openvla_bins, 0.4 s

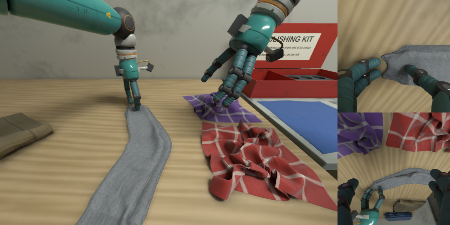R 110 -66 298, -47 74 47, 0 54 -84, 125, tips 0 -72 146, 12 71 146, -12 71 147. L -124 -36 443, 2 87 49, 45 43 -78, 45, tips 0 32 145, 12 -31 147, -12 -30 147. Base. Head 0 33. Camera 1055, 0 -84 -54

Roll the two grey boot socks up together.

128 128 128 128 128 128 253 128 128 128 128 128 128 128 128 128 128 132 130 128 128 128 91 128 128 128 128 128 128 128 128 128 128 128 128 128 128
